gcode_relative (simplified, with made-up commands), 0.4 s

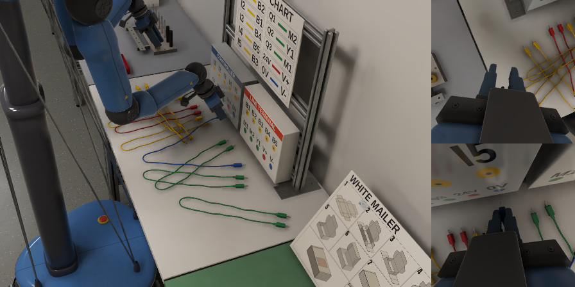R 531 -42 77, 46 0 -89, 0 -100 0, 11. L 425 368 176, 43 -26 -87, -52 -85 0, 26. Base. Camera -97 -1372 1182, 32 69 -65, 92 -38 5

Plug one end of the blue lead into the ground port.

T1 G91 G1 X9.7 Y0.8 Z1.0 A0.2 B0.8 C0.0 S0.4
